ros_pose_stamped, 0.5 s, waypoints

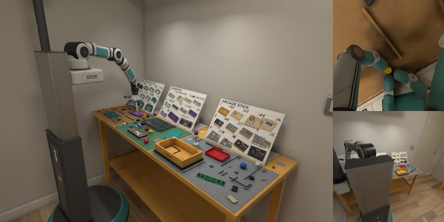R 671 251 859, 1 8 -100, 99 -14 0, 18, tips 0 -17 132, 113 -36 129, 10 14 133, -10 14 132, -110 -36 132. Base. Camera -478 -1296 1465, 68 66 -31, 70 -72 1
pose: {position: {x: 0.6710, y: 0.2509, z: 0.8588}, orientation: {x: -0.753, y: -0.656, z: -0.032, w: 0.028}}
gripper: {position: 0.0177}
thumb: {thumb_x: 0.0000, thumb_y: -0.0169, thumb_z: 0.1325}
index: {index_x: 0.1129, index_y: -0.0362, index_z: 0.1290}
middle: {middle_x: 0.0099, middle_y: 0.0137, middle_z: 0.1326}
ring: {ring_x: -0.0096, ring_y: 0.0136, ring_z: 0.1323}
little: {little_x: -0.1100, little_y: -0.0357, little_z: 0.1318}
base: {forward: 0.0000, left: 0.0000, turn_left: 0.000}

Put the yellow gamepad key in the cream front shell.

pose: {position: {x: 0.6706, y: 0.2504, z: 0.8583}, orientation: {x: -0.753, y: -0.656, z: -0.033, w: 0.029}}
gripper: {position: 0.0030}
thumb: {thumb_x: 0.0000, thumb_y: -0.0086, thumb_z: 0.1325}
index: {index_x: 0.1130, index_y: -0.0362, index_z: 0.1289}
middle: {middle_x: 0.0051, middle_y: 0.0073, middle_z: 0.1329}
ring: {ring_x: -0.0049, ring_y: 0.0072, ring_z: 0.1325}
little: {little_x: -0.1130, little_y: -0.0368, little_z: 0.1288}
base: {forward: -0.0001, left: -0.0001, turn_left: 0.000}
